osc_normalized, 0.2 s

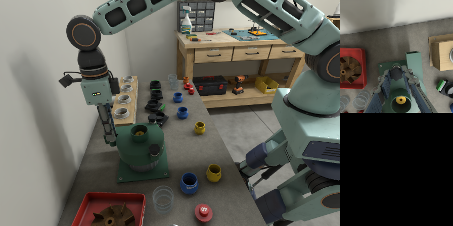R 629 182 152, 0 1 -100, 43 -90 -1, 29. Base. Camera 356 551 505, 18 -80 -57, -98 -21 -2

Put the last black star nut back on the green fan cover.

[-0.003, -0.002, -0.027, 0.000, 0.000, 0.000, 1.00, 0.000, 0.000, 0.000]
